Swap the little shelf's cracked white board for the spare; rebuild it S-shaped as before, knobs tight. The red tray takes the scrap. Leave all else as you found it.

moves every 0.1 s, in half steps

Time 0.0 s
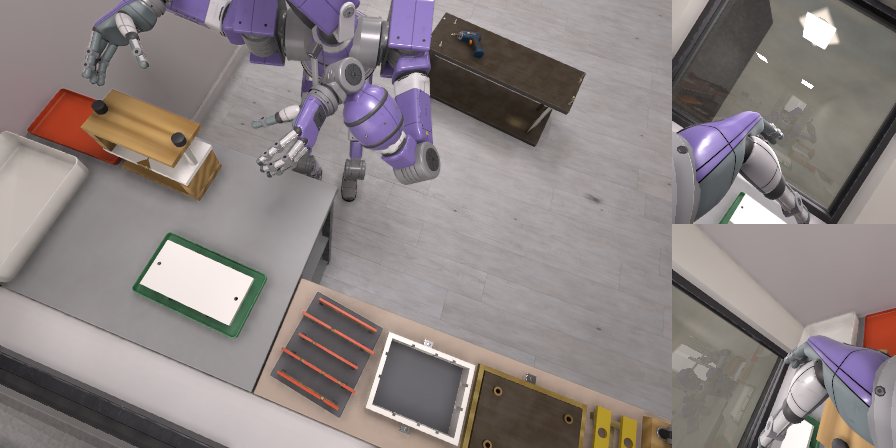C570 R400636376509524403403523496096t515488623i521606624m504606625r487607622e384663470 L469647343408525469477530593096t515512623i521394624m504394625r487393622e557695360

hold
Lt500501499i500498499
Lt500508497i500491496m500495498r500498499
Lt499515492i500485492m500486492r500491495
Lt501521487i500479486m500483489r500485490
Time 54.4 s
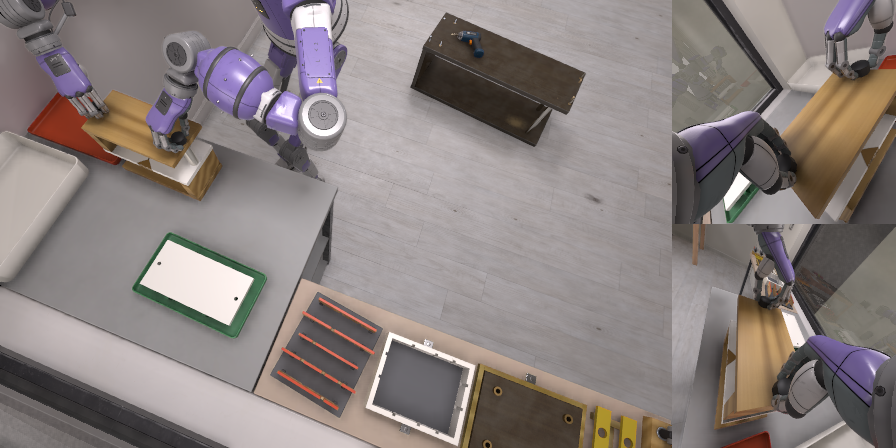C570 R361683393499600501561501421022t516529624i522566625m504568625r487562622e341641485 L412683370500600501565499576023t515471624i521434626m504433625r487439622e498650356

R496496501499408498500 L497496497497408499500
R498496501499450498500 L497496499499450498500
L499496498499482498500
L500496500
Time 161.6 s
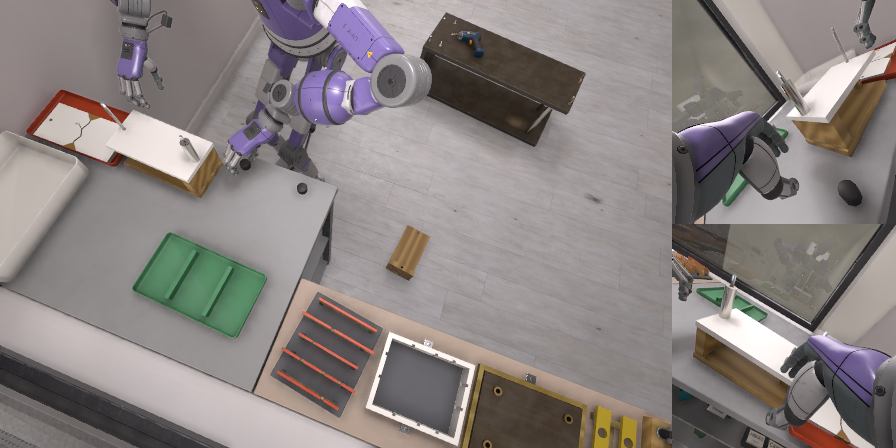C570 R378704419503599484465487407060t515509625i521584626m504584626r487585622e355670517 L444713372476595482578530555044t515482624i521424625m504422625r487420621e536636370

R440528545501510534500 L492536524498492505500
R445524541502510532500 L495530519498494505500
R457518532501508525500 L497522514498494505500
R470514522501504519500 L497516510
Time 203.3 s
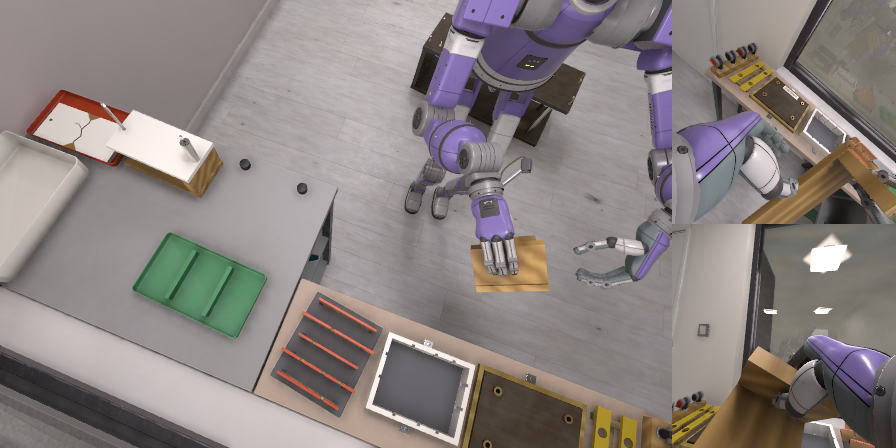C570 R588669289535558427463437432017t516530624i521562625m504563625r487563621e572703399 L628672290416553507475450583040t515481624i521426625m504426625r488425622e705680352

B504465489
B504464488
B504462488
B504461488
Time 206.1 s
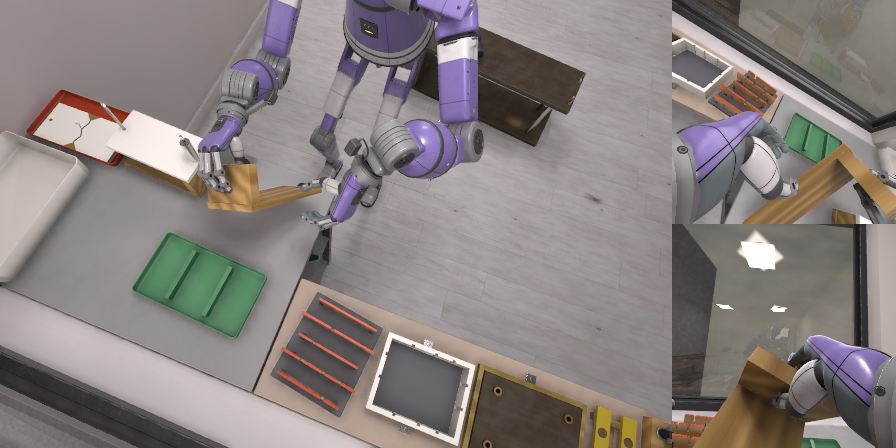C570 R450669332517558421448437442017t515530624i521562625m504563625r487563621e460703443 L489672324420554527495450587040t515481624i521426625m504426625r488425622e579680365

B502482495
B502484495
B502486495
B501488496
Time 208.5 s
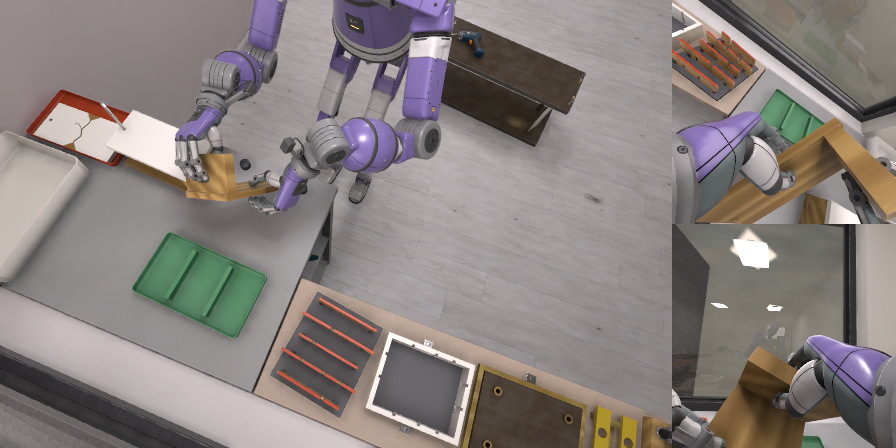C570 R439669337516559421446438443017t516530624i521562625m504563625r487563621e451703448 L459685335417548529496444583023t515471623i521434625m504432625r488430622e555687373

L458524514t500503502i500500501m500502501r500503500
L475514508t499502502i500501501m500504501r500505500
L489506504t500497501
Lt500495500i500505500m500506500r500505500
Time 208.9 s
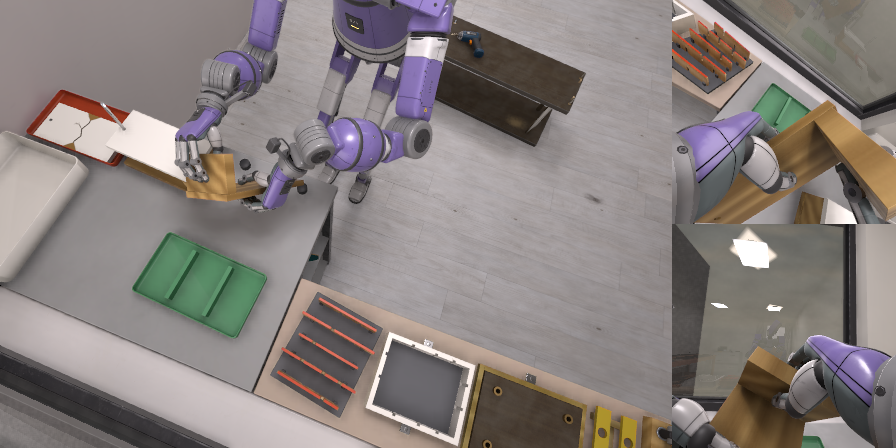C570 R439669337516559421446438443017t515530624i521562625m504563625r487563621e451703448 L453688337417548529496444583021t515471625i521436625m504436626r488434622e551688375

L499502503t500495500i500505500m500506500r500505500
L498500501t500495500m500506500r500505500
Lt500495500i500505500m500506500r500505500
Lt500500499i500505500m500501499r500505500
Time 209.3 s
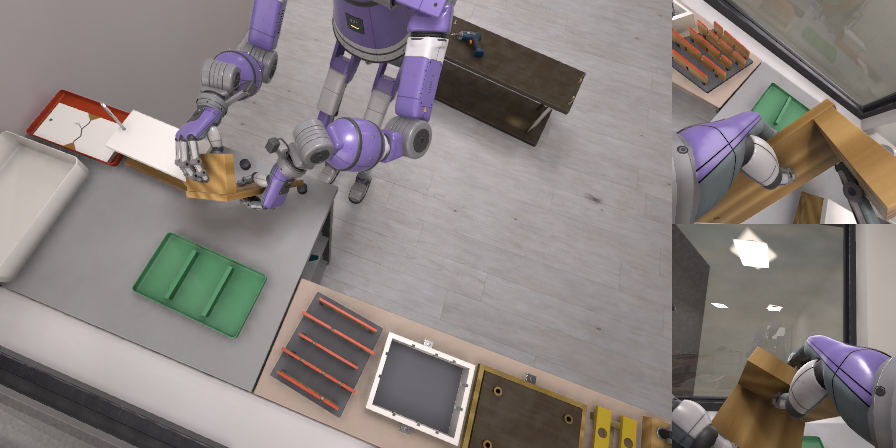C570 R439669337516559421446438443017t515530624i521562625m504563625r487563621e451703448 L452688338417548529496444583012t515467625i521440626m504441626r488440622e551688375

Lt501490497i500505498m500504498r500507500
Lt503471488i499514494m501509495
Lt506456476i498522489m501513494r500506498
Lt507453471i498524487m501514493r501509496
Li498525487m500515493
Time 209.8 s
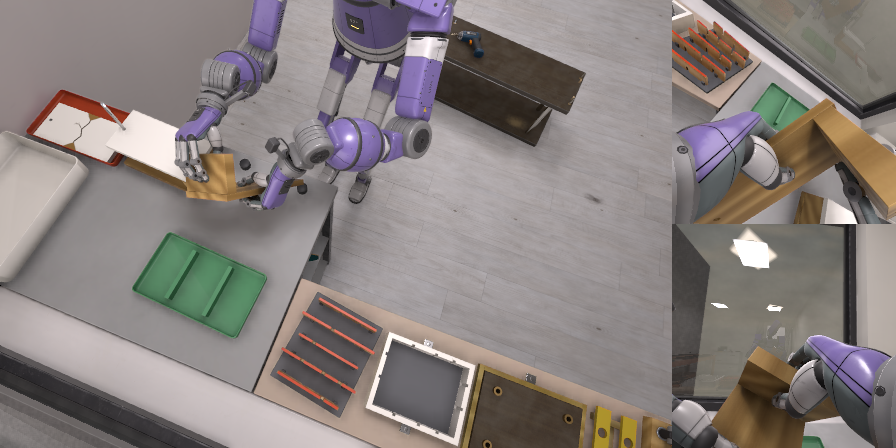C570 R439668337516559421446438443017t515530624i521562625m504563625r487563621e451703448 L452688338417548529496444583008t515465624i523443625m505443625r487443622e551688375

Lt507454472
hold
hold
R500500500500500500500t504537483i499478491m501491496r500496499
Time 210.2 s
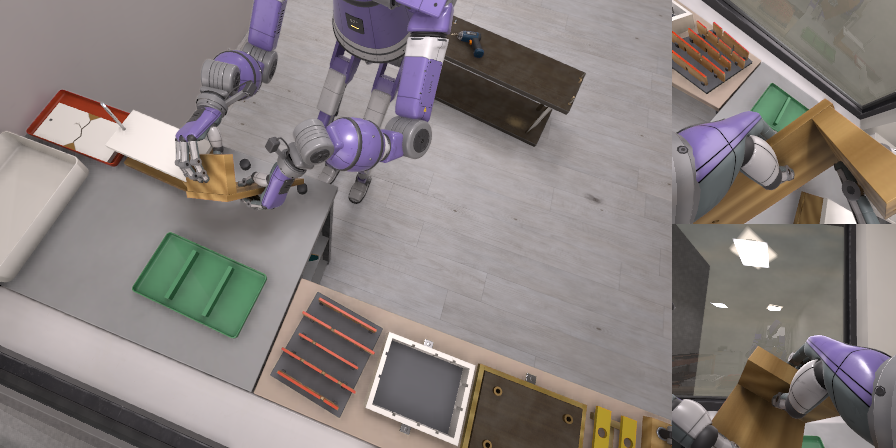C570 R439669337516559421446438443017t515530624i521563625m504563625r487563621e451703448 L452688338417548529497444583008t514465624i520443625m502443625r487443622e551688375

Rt501514496i500492498m500497499r500499500e487498505
Rt500499500i500501500m500501500r500501500e481496505
R499498503t500499500i500501500r500501500e480496508
Rt500499500i500502500m500502500r500502500e481496507
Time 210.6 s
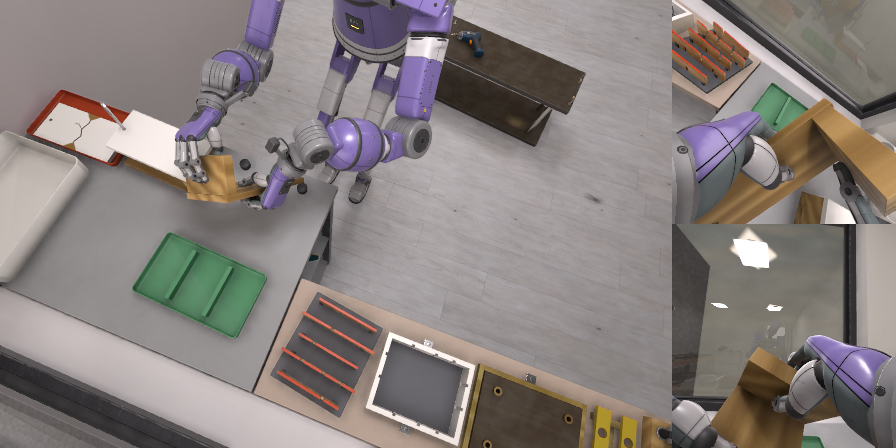C570 R439668337516559421446438443022t515528624i521565626m504565625r487564621e448702448 L452688338417548529496444583008t514465624i520443625m502443625r487444622e551688375

R501498504t500499500i500502500m500502500r500503500
R500498506t500495500i500505500m500506500r500506500e481496507
R499494509t500490500i500511499m500510500r500511500e477494511
R495486521t500486500i499517498m500514500r500515500
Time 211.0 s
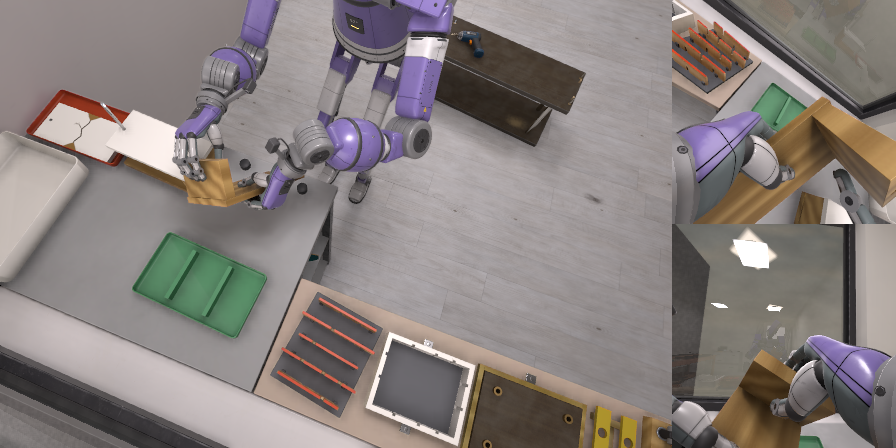C570 R439667338516559421446438443036t515521624i521573626m504573626r487573621e444702450 L452688338417548528496444583007t516465624i520442625m502444625r488446621e551688375

R492474535t500488500i499517498m500512500r500513500
R488460556i500507500m500507500r500507500 Lt505455472i500528485m503513493
R485452572501498502500i500500501
R481458589507494506500
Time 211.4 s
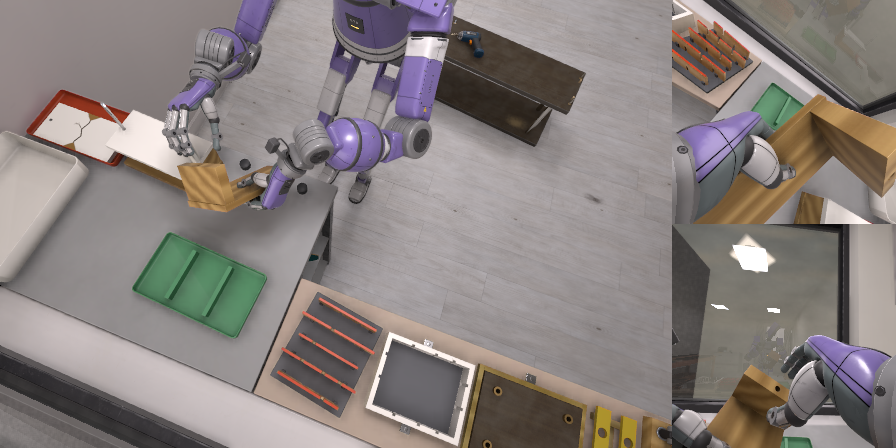C570 R437659351516559421447437443056t515512624i521583625m504582626r487582621e439701455 L452688338417548529496444583007t517464624i520441625m505444625r488447621e551688375

R482474595513486510500 L501498502
R481488600517480515500 L501496504494500500500
R484502596520478518500 L502492506484500498500t503456473r500504498
R484508596521476520500 L503486507473500496500
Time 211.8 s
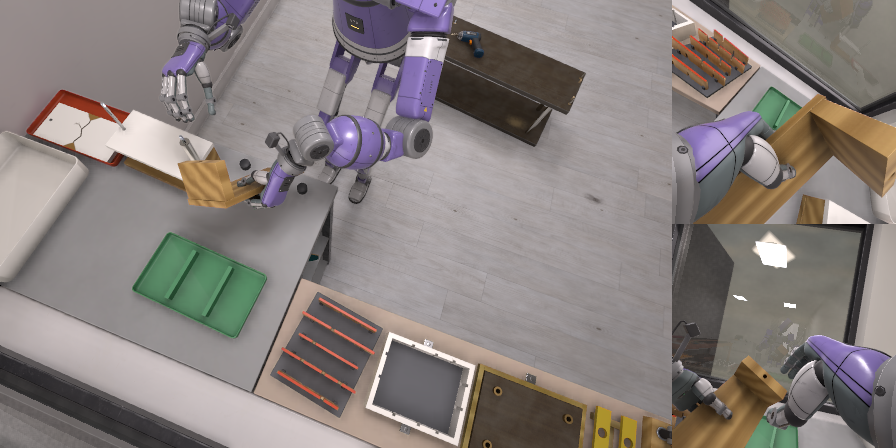C570 R433658371519570431462440430055t515512624i521582625m504582626r487582621e425695471 L453688338417550525496450586007t517464624i520441625m505444625r488447621e551688375

R484510596521474520500 L504484509466500496500
R483512593523474519500 L504482511462500496500
R486514585523476519500 L505482513461500494500
R487522570523476519500 L505482513461502494500e516500498
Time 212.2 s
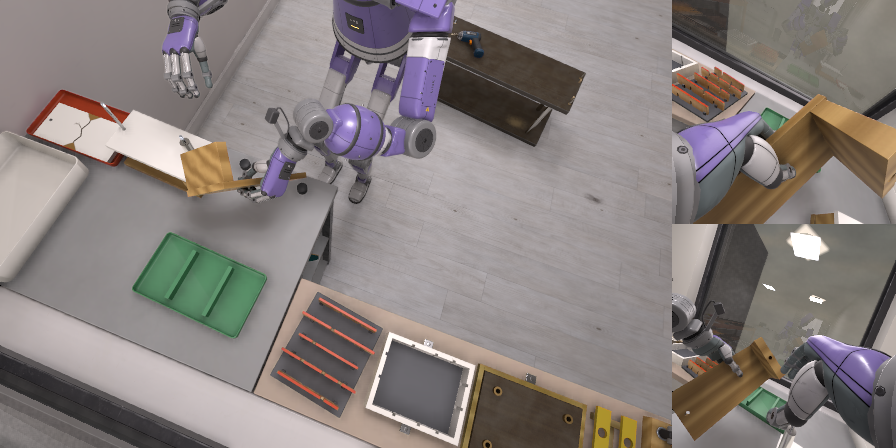C570 R431661390519582445483448416055t515512624i521582625m504582626r487582621e414683491 L454684340419558510494475597007t517464624i520441625m505444625r487447621e554689376

R487532555523474519500 L504482511462502496500t502456473m500513494e516500498
R486540536520474518500 L504482511460500496500e515502500
R487546520521476520500 L503484514459500495500
R488550513521476520500 L503484514461500494500
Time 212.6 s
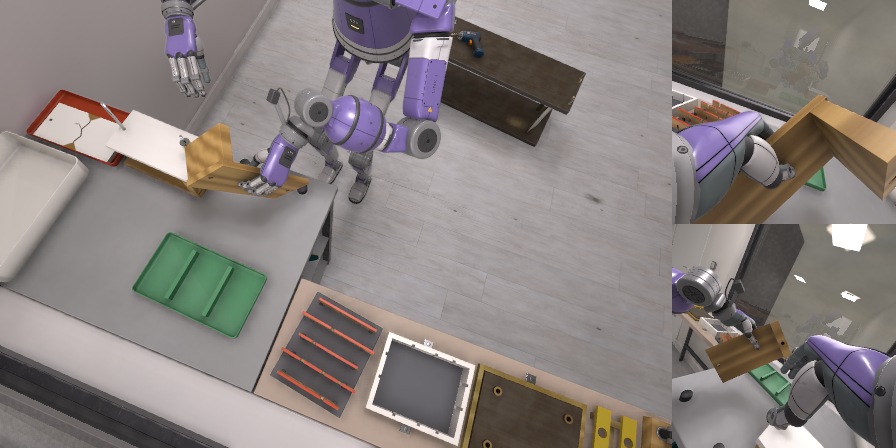C570 R428670397515591461505460409055t515512624i521582625m504582626r487582621e411676500 L454681342422562493495504600007t517464624i520441625m504444625r487447621e557690376

R489554511523476519500 L504484511462500496500
R489552511520478518500 L504484511462500496500
R490548508520478518500 L505486513461502494500t501456473r501505498
R492536507516484513500 L503486514461502494500
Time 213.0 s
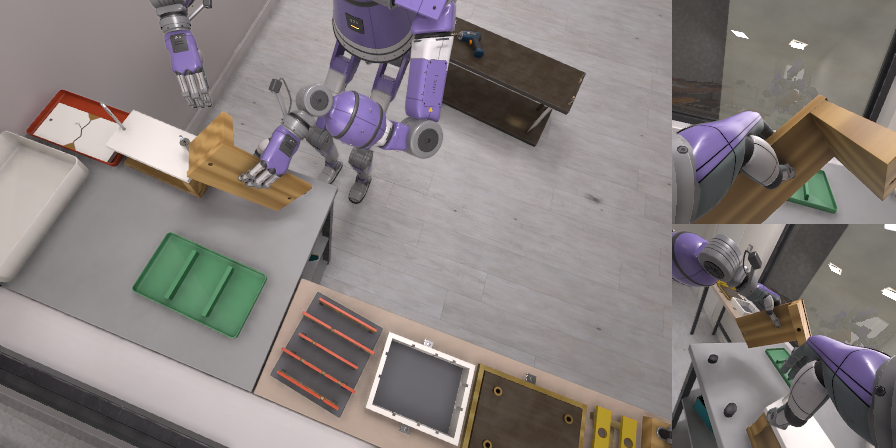C570 R426681399509597476524475406055t515512624i521582625m504582626r487582621e408671500 L455678343424561477496531595007t516464624i520441625m504444625r487446621e559691377

R493526505511488511500 L503486512462500496500
R497514503 L504484511462498496500e510502503
L505484513461498494500e511500500
L505484513461498494500e507502502
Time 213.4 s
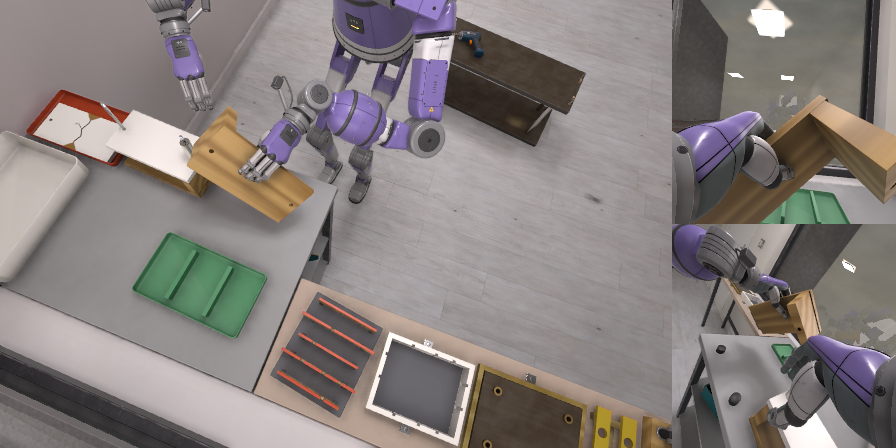C570 R425683400506598480528479406055t515512624i521582625m504582626r487582621e408670499 L456675345426555460497556583007t516464624i520442625m504443626r487446621e561691378

L504484516463496493500e501504504
R500500500 L504482516462494491500
L504480516462492491500
L504482516462488491500
